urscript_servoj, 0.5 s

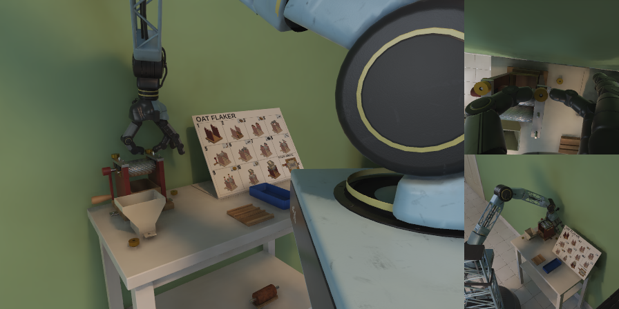R joints 34 45 -26 86 29 43 65, 575 -631 961, 15 -15 -98, -73 -69 -1, 28, tips 0 -27 157, 30 103 172, 0 24 160, -30 103 172. Torso joints 506. Base. Camera 216 295 1155, 9 -97 -22, -100 -9 -4
servoj([0.5965, 0.7918, -0.4594, 1.4980, 0.5142, 0.7558, 1.1373])
rq_move(208)
set_thumb([0.000, -0.027, 0.157])
set_index([0.030, 0.103, 0.172])
set_middle([0.000, 0.024, 0.160])
set_ring([-0.030, 0.103, 0.172])
set_torso([0.506])
set_base([0.000, 0.000, 0.0000])

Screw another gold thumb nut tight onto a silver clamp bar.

servoj([0.6608, 0.7813, -0.3838, 1.4853, 0.4949, 0.7732, 0.9382])
rq_move(226)
set_thumb([0.000, -0.021, 0.158])
set_index([0.030, 0.125, 0.157])
set_middle([0.000, 0.019, 0.160])
set_ring([-0.030, 0.125, 0.157])
set_base([0.000, 0.000, 0.0004])
